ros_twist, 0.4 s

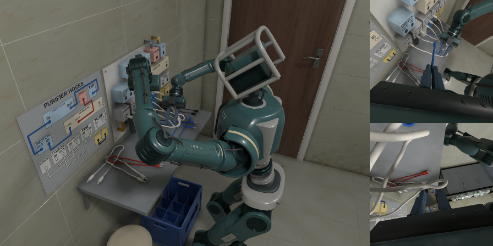R 409 -74 1017, -10 68 -73, -99 -11 3, 28. L 428 99 1248, 21 -57 -79, -94 -35 0, 5. Base. Camera -62 955 1763, 30 -78 -56, -93 -37 1

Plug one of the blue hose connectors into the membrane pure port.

right_twist: {linear: {x: 0.023, y: 0.034, z: -0.058}, angular: {x: 0.13, y: 0.00, z: -0.22}}
right_gripper: {position: 0.028}
left_twist: {linear: {x: 0.000, y: 0.001, z: 0.003}, angular: {x: 0.00, y: 0.00, z: 0.00}}
left_gripper: {position: 0.000}
cmd_vel: {linear: {x: 0.000, y: 0.000}, angular: {z: 0.000}}
